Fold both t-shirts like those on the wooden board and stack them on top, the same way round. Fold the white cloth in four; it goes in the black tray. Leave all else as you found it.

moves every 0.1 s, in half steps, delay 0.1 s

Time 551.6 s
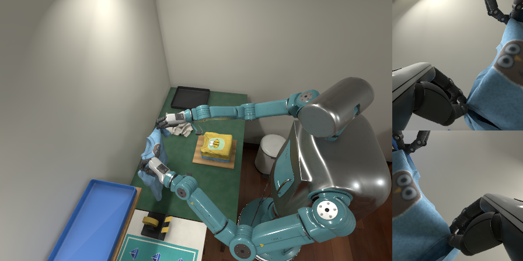C551 R444704415421560508441427464000t516542623i522557625m504555625e560717446 L434704358423560521542572445000t516457622i521444625m505450623e530716288

hold
hold
hold
hold
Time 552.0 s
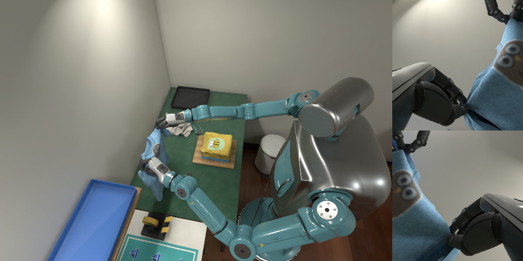C551 R444704415421560508441427464000t516542623i522557625m504555625e560717446 L434704358423560521542572445000t516457622i521444625m505450623e530716288

hold
hold
hold
hold
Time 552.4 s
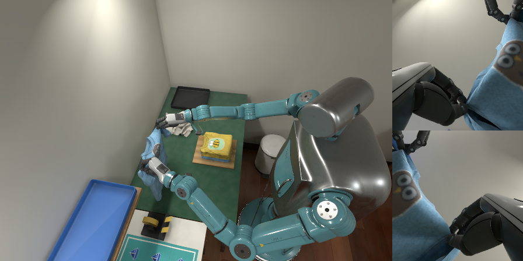C551 R444704415421560508441427464000t516542623i522557625m504555625e560717446 L434704358423560521542572445000t516457622i521444625m505450623e530716288

hold
hold
hold
hold
hold
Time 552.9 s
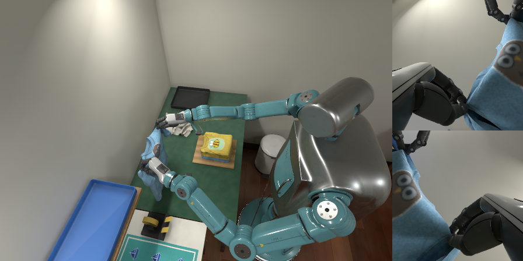C551 R444704415421560508441427464000t516542623i522557625m504555625e560717446 L434704358423560521542572445000t516457622i521444625m505450623e530716288

hold
hold
R489508500504496496500 L489508503496504499500
R482520502508492494500 L482520504493508496500
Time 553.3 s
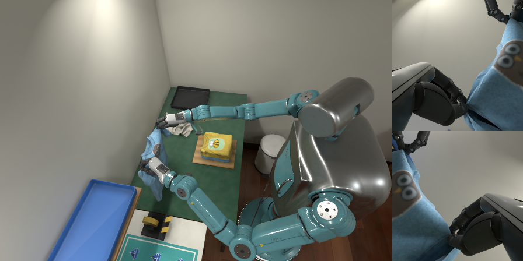C551 R444704415421560508441428464000t516542623i522557625m504555625e560717446 L433704359423560521541572445000t516457622i521444625m505450623e530716288

R487536501510488490500 L487534501489510494500
R503548500510486487500 L501548499486514492500
R520552497510486484500 L518554493484514490500
R531556494508488486500 L530554490487512490500
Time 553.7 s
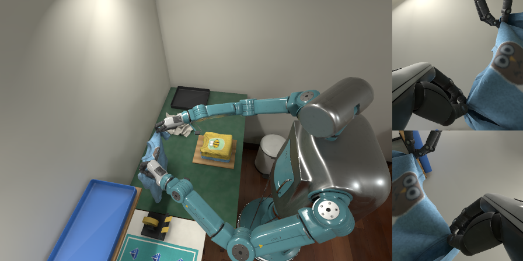C551 R443713415425566506440435453000t516542623i522557625m504555625e558712450 L432713359428566522540565435000t516457622i521444625m505450623e528711285

R534554491506490486500 L537554491489512489500
R538552490503492486500 L540552491491510489500
R541548490503492486500 L541546490494508489500
R545546488501492487500 L544546487494506489500
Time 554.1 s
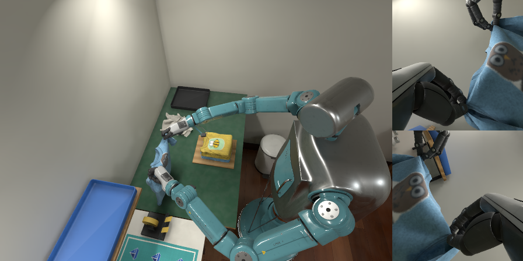C551 R451724413432573504437443447000t516542623i522557625m504555625e562712455 L440724357435573522539557428000t516457622i521444625m505450623e530711278

R547542487501492487500 L547544487493508487500
R548542486503492486500 L549544487493508487500
R549542487504492487500 L549542487493508487500
R549542487501492487500 L549542487494508489500
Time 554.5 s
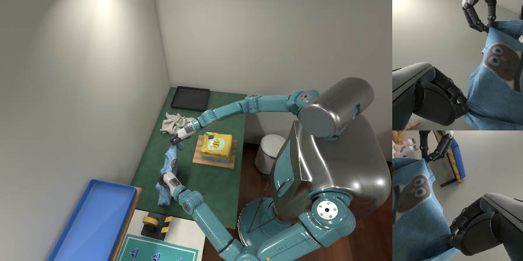C551 R461733411439579502435451442000t516542623i522557625m504555625e567714459 L450733354442579521540550423000t516457622i521444625m505450623e533713271

R549542487501492487500 L549540487493508490500
R549542487501494487500 L549542487493506490500
R547542487501494487500e520502517 L548544488494506489500
R547544487501494487500 L548544488496506487500
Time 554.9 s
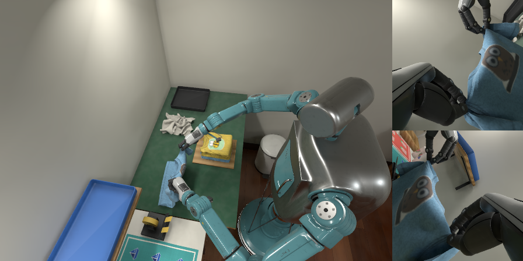C551 R472742408446584500434457438000t516542623i522557625m504555625e573717463 L461742351449584520539543419000t516457622i521444625m505450623e537714265

R545544488501494487500 L545542486494506489500
R547544487500494489500 L547542487494506489500
R547542487500494489500 L547544487496506487500
R548544488499494487500 L547546490497506489500
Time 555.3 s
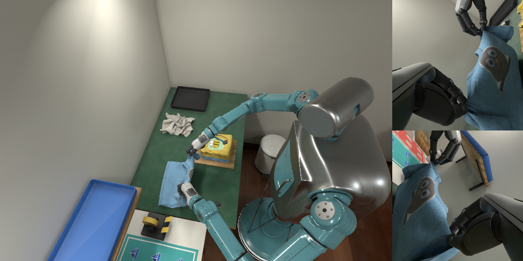C551 R481752405453588498433463435000t516542623i522557625m504555625e577718465 L471752349457588519539537416000t516457622i521444625m505450623e541715261

R547544490499494487500 L545544488496506490500
R545544488500494489500 L547542487496506490500
R545542486500494489500 L547542487497506489500
R547544487500494489500 L547544487496506487500e513496484
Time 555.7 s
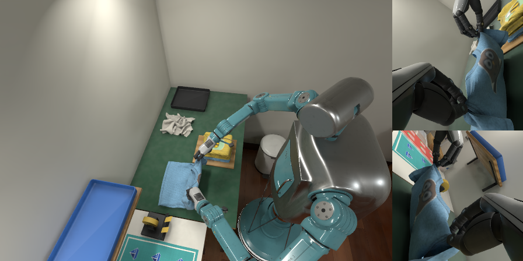C551 R492761403460592496433468433000t516542623i522557625m504555624e582720467 L481761346465592518538532413000t516457622i521444625m505450623e545717257

R548544488499494487500 L545544488496506487500e511496486
R547544490499496487500 L547544490496506490500e513500487
R545544488500496489500 L548544488497504489500
R547546487500496489500 L547544487497502489500
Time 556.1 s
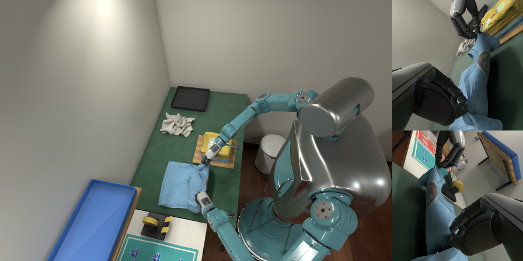C551 R502770400469595494433474430000t516542623i522557625m504554624e586722468 L491770344473595517537527411000t516457622i521444625m505450623e548717254

R547544487500498489500 L547544487497502489500
R545544488497498489500 L545546488497502489500
R545546488497498489500 L545546488497502489500
R547546490499500487500 L545544488497502489500
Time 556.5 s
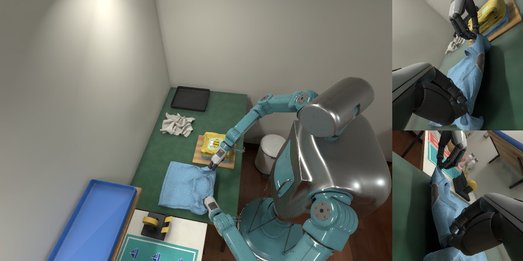C551 R512780398476597493433478429000t516542623i522557625m504554624e590724467 L501780341481597516538522410000t515457622i521444625m505450623e552718252

R548544488499500487500 L548542488497502489500
R548540488499498490500 L548542488497502489500
R545536491499498490500 L545538491497500489500
R541532493497500489500 L541532493499500490500
